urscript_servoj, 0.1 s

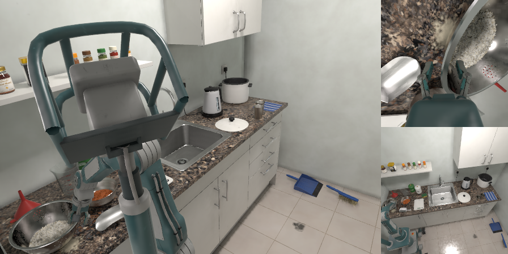R joints -3 5 124 26 38 26, 443 77 986, 24 28 -93, 61 70 37, 45. Base. Camera -383 385 1704, 55 -72 -42, -81 -58 -7
servoj([-0.0527, 0.0895, 2.1566, 0.4478, 0.6715, 0.4530])
rq_move(92)
set_base([0.000, 0.000, 0.0000])

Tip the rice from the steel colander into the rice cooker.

servoj([-0.0624, 0.1172, 2.1657, 0.4749, 0.6297, 0.4293])
rq_move(237)
